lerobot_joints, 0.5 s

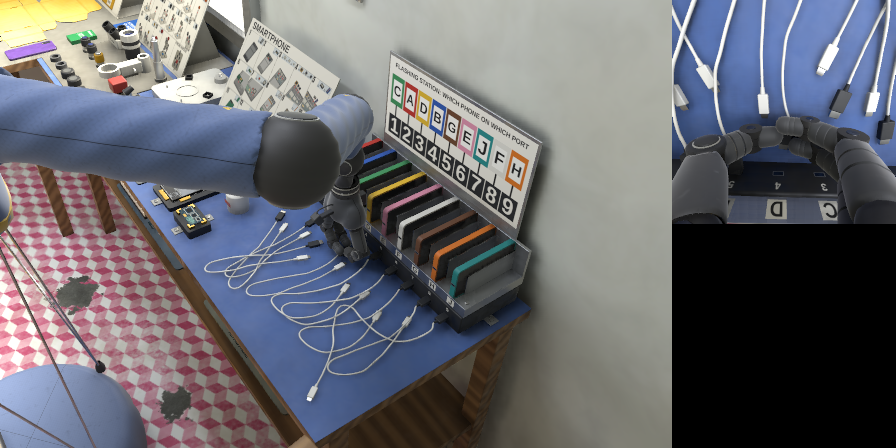R joints 92 52 -115 99 -65 -4 49, 749 -392 10, 4 1 -100, 4 100 1, 0, tips 0 -13 160, 15 0 157, -15 17 164. Torso joints 716. Base. Camera 107 -1206 1001, 45 60 -66, 81 -59 1
{"j1.pos": 91.6, "j2.pos": 51.6, "j3.pos": -115.2, "j4.pos": 98.6, "j5.pos": -64.6, "j6.pos": -4.1, "j7.pos": 48.7, "grip.pos": 0, "thumb_x.pos": 0.0, "thumb_y.pos": -12.8, "thumb_z.pos": 159.6, "index_x.pos": 15.2, "index_y.pos": 0.0, "index_z.pos": 157.3, "middle_x.pos": -15.2, "middle_y.pos": 16.8, "middle_z.pos": 163.6, "t1.pos": 715.9, "forward.pos": 0.0, "left.pos": 0.0, "turn_left.pos": 0.0}

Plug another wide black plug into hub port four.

{"j1.pos": 91.6, "j2.pos": 51.6, "j3.pos": -115.2, "j4.pos": 98.6, "j5.pos": -64.5, "j6.pos": -4.1, "j7.pos": 48.6, "grip.pos": 6, "thumb_x.pos": 0.0, "thumb_y.pos": -18.9, "thumb_z.pos": 159.9, "index_x.pos": 15.2, "index_y.pos": 8.4, "index_z.pos": 157.8, "middle_x.pos": -15.2, "middle_y.pos": 22.0, "middle_z.pos": 163.1, "t1.pos": 715.9, "forward.pos": 0.0, "left.pos": 0.0, "turn_left.pos": 0.0}
